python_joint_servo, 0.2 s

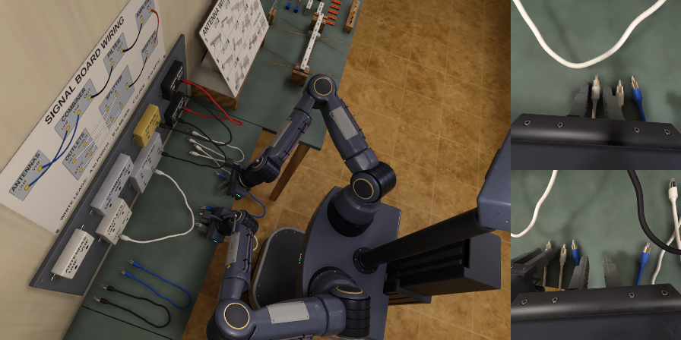R joints 34 67 62 116 -118 56 83, 517 -68 865, 54 23 -81, 17 -97 -17, 21. L joints 17 67 45 110 -122 63 101, 531 61 824, 58 0 -82, 1 -100 0, 22. Torso joints 508. Base. Camera 430 337 1985, 0 -43 -91, -94 -31 15
right.servo_j([0.600, 1.165, 1.089, 2.028, -2.067, 0.981, 1.446])
right.gripper.move(0.021)
left.servo_j([0.293, 1.162, 0.794, 1.924, -2.125, 1.092, 1.754])
left.gripper.move(0.022)
torso.move(0.508)
base.move(0.000, 0.000, 0.000)

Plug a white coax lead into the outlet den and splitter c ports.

left.servo_j([0.296, 1.180, 0.781, 1.911, -2.147, 1.079, 1.755])
